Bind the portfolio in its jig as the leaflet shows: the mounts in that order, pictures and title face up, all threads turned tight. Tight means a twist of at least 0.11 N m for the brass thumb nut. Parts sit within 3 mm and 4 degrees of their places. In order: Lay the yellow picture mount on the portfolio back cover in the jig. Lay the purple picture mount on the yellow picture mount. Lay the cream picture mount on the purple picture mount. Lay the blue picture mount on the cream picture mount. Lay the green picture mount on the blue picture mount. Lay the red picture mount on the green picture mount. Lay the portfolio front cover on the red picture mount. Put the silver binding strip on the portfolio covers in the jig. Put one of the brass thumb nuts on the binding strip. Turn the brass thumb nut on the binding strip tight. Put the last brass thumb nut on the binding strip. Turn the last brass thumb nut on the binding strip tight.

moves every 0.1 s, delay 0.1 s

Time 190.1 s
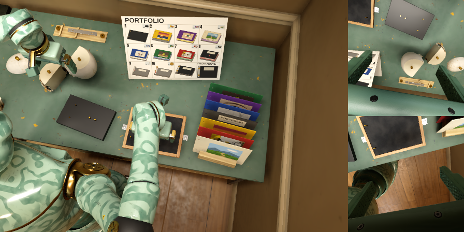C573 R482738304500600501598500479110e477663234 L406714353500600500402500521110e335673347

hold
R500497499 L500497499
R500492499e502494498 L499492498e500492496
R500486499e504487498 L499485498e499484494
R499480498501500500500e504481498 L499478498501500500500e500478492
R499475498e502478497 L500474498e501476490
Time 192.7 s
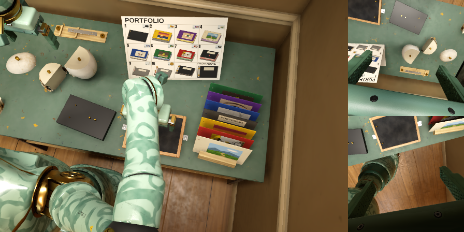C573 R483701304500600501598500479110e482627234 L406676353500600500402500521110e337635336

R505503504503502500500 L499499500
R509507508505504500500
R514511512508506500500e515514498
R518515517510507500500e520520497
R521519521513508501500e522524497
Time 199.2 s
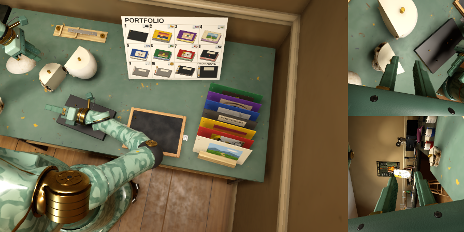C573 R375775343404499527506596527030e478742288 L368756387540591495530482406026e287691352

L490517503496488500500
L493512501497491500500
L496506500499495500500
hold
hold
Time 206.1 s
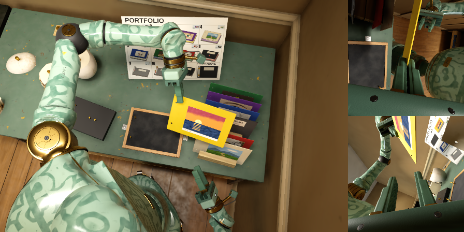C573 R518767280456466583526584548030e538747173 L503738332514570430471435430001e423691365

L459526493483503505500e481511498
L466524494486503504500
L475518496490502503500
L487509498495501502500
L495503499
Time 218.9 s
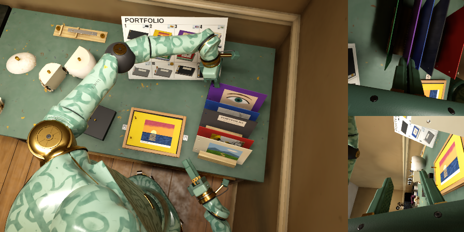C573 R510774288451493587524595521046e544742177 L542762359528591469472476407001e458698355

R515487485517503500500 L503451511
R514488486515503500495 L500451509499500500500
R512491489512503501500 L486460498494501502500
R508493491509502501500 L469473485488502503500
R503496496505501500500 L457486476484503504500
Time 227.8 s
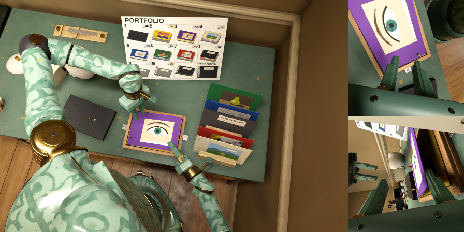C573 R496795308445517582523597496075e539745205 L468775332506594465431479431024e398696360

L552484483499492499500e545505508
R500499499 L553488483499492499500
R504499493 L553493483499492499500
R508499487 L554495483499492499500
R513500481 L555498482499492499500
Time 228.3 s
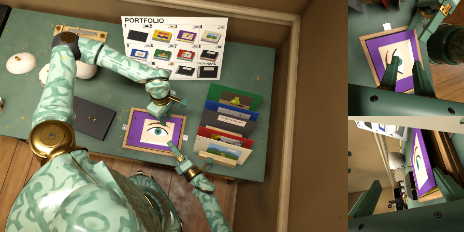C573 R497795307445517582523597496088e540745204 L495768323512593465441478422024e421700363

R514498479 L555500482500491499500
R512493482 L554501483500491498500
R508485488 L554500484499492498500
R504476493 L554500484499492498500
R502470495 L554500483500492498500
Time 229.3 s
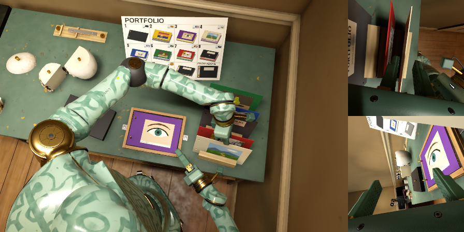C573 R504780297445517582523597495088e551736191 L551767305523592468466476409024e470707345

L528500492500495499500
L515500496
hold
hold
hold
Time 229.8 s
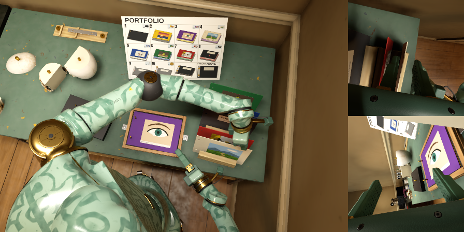C573 R504780297445517582523597496088e551736191 L564767301526591469472476407024e480707335

hold
hold
L499511498
L499522496500499499500
L498525495
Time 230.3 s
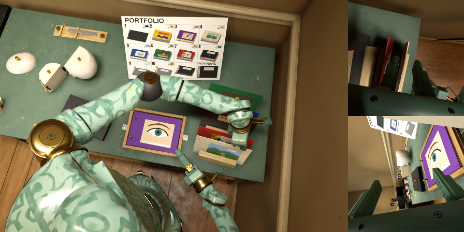C573 R504780297445517582523597496088e551736191 L564771300526591469472476407024e479708335

L498521496
L498517496
L499513496
L499507497
hold
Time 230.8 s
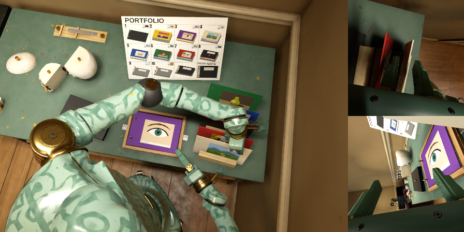C573 R504780297445517582523597496088e551736191 L563780298527591469473476407024e479714332

hold
L500499500500500500476
hold
hold
hold
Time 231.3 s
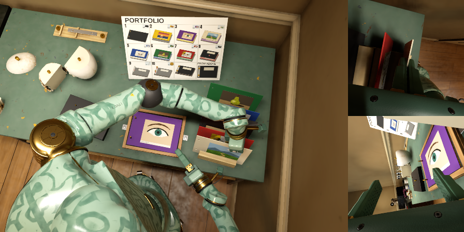C573 R504780297445517582523597496088e551736191 L563780298527591469473476407001e479715332

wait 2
R503497496504501500493 L500489503
R507493492509502500482 L501477506
R510490488512503500500e488513478 L502470507
R513488486515503500488e486514476 L502468507
R515487484516504500500 L503464508
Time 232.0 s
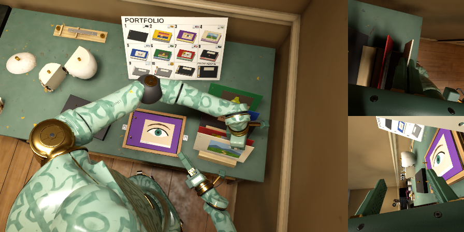C573 R507778294447508584523597505070e549739186 L564773300527591469473476407001e479710334

R516487484517504501488 L503458510
R515486483518504501500 L503452511
R515486483518504500490 L502450511
R514486483517504500500 L501448512499500501500
R513488485515504500495 L497450511497501501500
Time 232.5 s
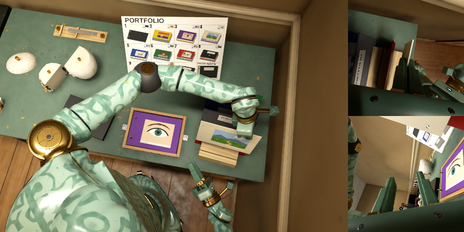C573 R515771286452482586524591532036e542744176 L565750306527591469473477407001e479698339

R511490488512503501500 L483464510491502503500
R508493491509502501500 L467482507485503504500
R503496496 L459494505482503505500
R500498499502501500500 L457499504481503506500
R500499500 L458503503481504506500
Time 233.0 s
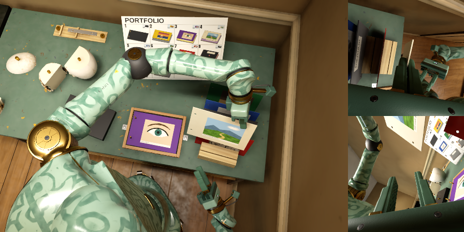C573 R520767280456466583526584548031e539746173 L554735310521585452471459414001e471693347

L458507503481504506500
L457512504481504506500
L457517504481504506500
L459521504482504505500
L462522503483503505500
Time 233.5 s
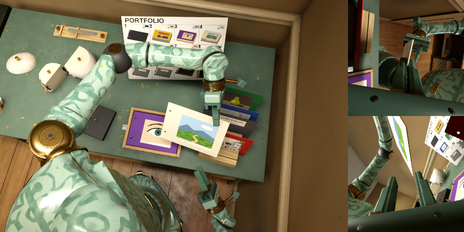C573 R520767280457466583526584548031e539746173 L533739312510566426472430434001e454703356

L469520503486502504500
L477516502490502503500
L487509501494502502500
L496503500498501501500
hold
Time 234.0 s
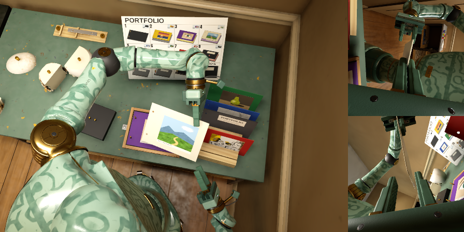C573 R520767280457466583526584548031e539746173 L519748314504549413474416452001e445711357

hold
R494496508
R489493517500501501500
R488491521501502501500
R490492518
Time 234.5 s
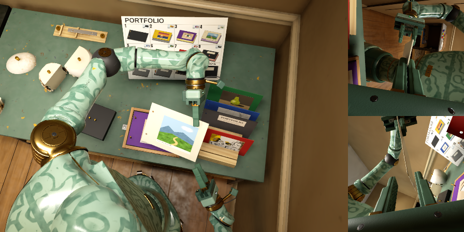C573 R518766284457465583526584548031e538747175 L519748314503549413474416452001e445711357

R492493514
R495495510
R497497506
hold
hold
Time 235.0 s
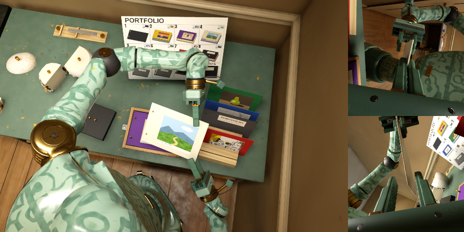C573 R514763291458464584526584548031e537749180 L519748314503549413474416452001e445711357

R500500499500500500469
hold
hold
hold
hold
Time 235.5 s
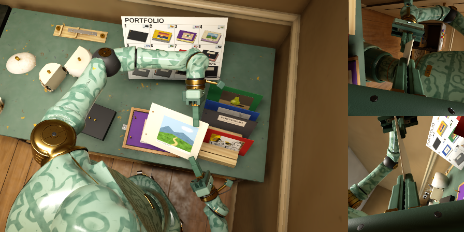C573 R514763291459465584526584548001e537749180 L519748314503548412474416453001e445711357

hold
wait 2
L500500500501500500523
hold
R500499500500500500500
hold
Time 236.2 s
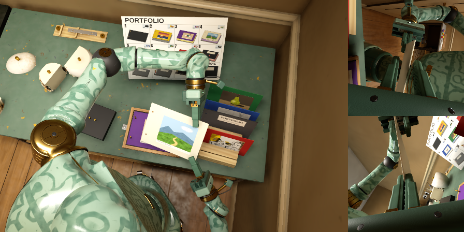C573 R514763291459465584526584548001e537749180 L519748314503549413474416452024e445711357

hold
hold
R497503495
R493510486
R490516487496499500500
R488519499490497500500
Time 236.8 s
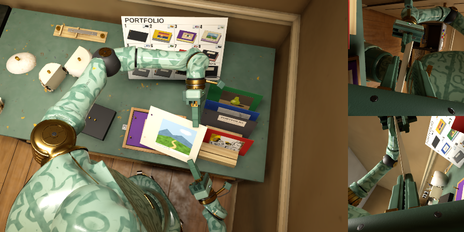C573 R513766287459466584526584547001e536749178 L519748314503549413474416452024e445711357

R488519512486496500500 L493503502502501499500
R489519520483495500500 L482509505505503497500
R491520522481496500500 L470513508508506496500
R491519524479496500500 L461517508510508494500
R492519525478496501500 L456520510512509494500
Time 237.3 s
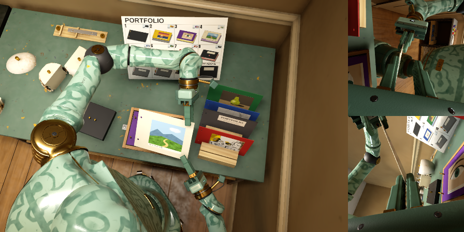C573 R506775294451486586524593529006e539748182 L511753318502557418468423445025e439710359

R494518526478497501500 L453523510513510494500
R495520524479498501500 L453523510512510494500
R496524521480499501500 L452523511512510493500
R498525517484500501500 L453522511513510493500
R500526510490502500500 L453522512514510493500
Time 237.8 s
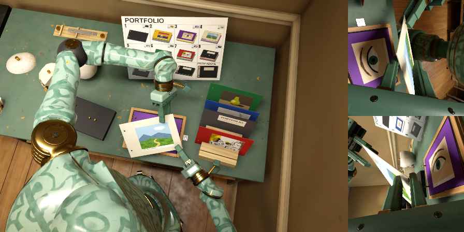C573 R501784305443511581523597503014e545742197 L488765325499576434450443435025e420707362

R502522503494503500500 L455521513514510494500
L455520513513509494500
R501505501 L456521514513509493500
L457521514513509493500
R500500500 L463518513512508494500
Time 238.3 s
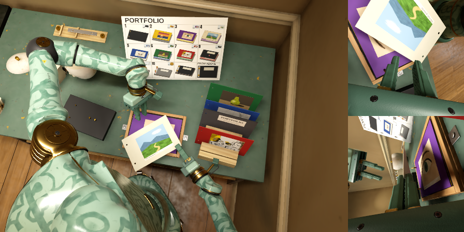C573 R502791307445516582523597497001e543742202 L465777332501589455433467433024e399700360

L471514510510506496500
L481509506506504498500
L492503502503501499500
L498500501
L500500500500500500500
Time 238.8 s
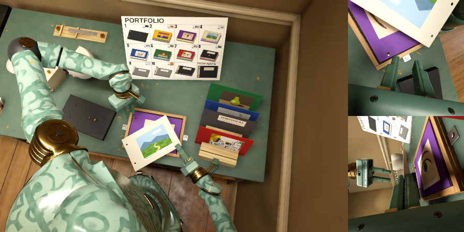C573 R502791307445516582523597496001e543742202 L454782336504594466427479435024e389695357

hold
hold
R506499502499498500500
R512499504499497500500
R514498505499497500500
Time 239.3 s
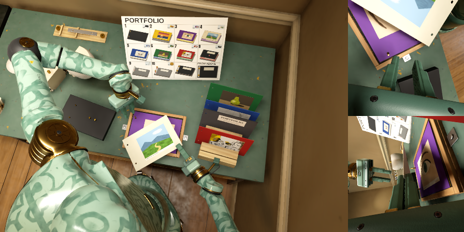C573 R504791307444517581523597496001e544742203 L454782336503594466427479435024e389696357

R512499503499497500500
R508499501
hold
hold
hold
R499494500
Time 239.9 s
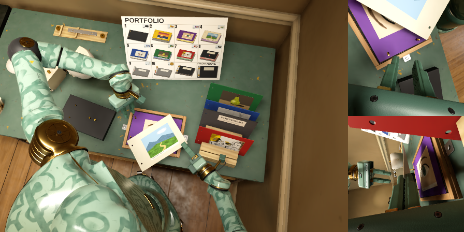C573 R508791308441518579523597495001e546738207 L454782336503594466427479435024e389696357

R499488500
R500486500501502500500
R500488499501503500500
R498492499502506500500
R497497498502509500500
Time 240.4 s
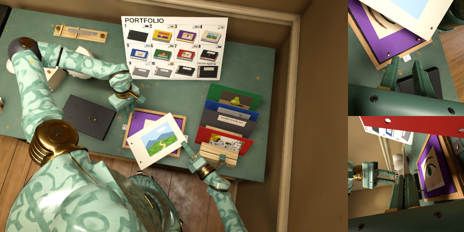C573 R508786308443517580523597496001e548737204 L454782336503594466427479435024e389696357

R495500498503511500500
R496500498503512500500
R496500498504513500500
R496499497504513500500
R496500497503513500500
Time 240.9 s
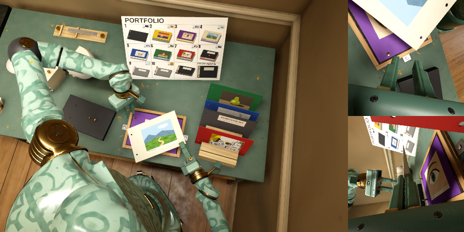C573 R506786308460514591523597496001e540747194 L454782336503594466427479435024e389696357

R496500497503513499500
R496500497504513499500
R496500497504513500500
R496499497503513500500
R496499497503513500500
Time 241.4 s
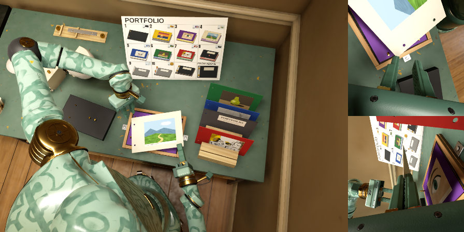C573 R504786306482509598523597496001e520759183 L454782336503594466427479435024e389696357

R497500496504513500500
R497502497503512500500
R497509498502508500500
R498514499501505500500
R500511499501502500500
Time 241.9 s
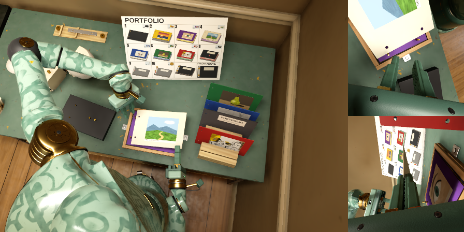C573 R502788305502504600523597495001e497764180 L454782336503594466427479435024e389696357

hold
hold
hold
R492502501
R485503502500501500500
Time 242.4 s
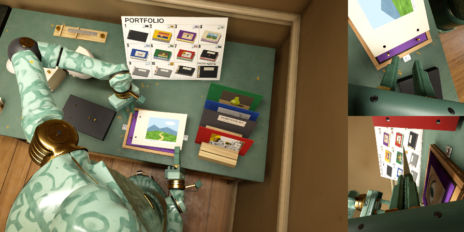C573 R502790304504503600523597496001e495764181 L454782336503594466427479435024e389696357

R484503503
R487503502
R493504501
R498505500
R500505500
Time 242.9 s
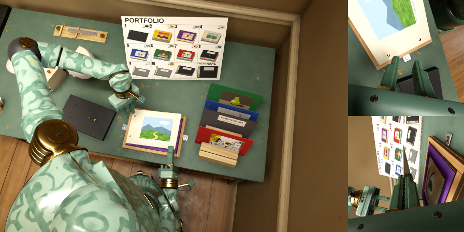C573 R496793306505504600523597495001e489764183 L454782336503594466427479435024e389696357

R500505500
R500505500
R500504500
R500502499
hold
